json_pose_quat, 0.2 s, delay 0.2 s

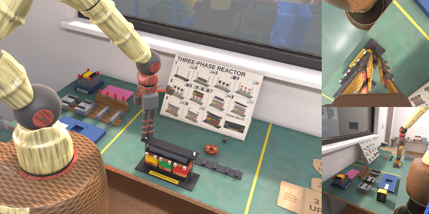R 341 -177 170, 0 -1 -100, 70 72 -1, 13. Base. Camera -445 -601 878, 75 35 -56, 46 -89 6
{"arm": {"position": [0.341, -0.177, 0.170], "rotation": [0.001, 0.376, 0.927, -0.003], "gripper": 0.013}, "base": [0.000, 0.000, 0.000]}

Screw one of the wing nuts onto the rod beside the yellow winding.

{"arm": {"position": [0.341, -0.177, 0.163], "gripper": 0.000}}
